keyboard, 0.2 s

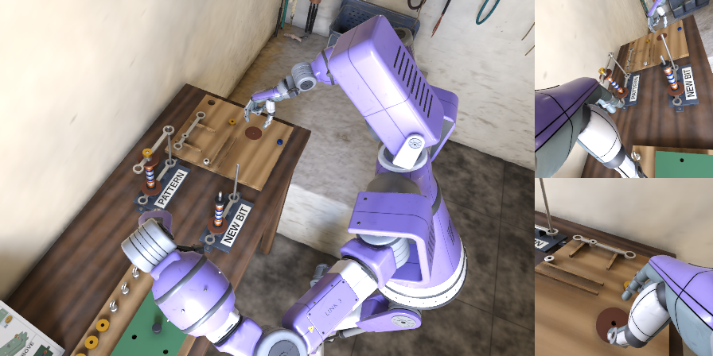R 108 1090 1082, -13 93 -34, -93 0 37, 29, tips 15 16 124, 15 77 125, 6 43 74, -10 40 66. L -107 891 484, 0 100 0, 15 0 -99, 96, tips 15 12 123, 21 -106 124, 4 -106 125, -13 -107 122. Base. Camera 1156, 10 78 61, 99 -13 0

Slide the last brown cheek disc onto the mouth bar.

R> d4 f8 w12
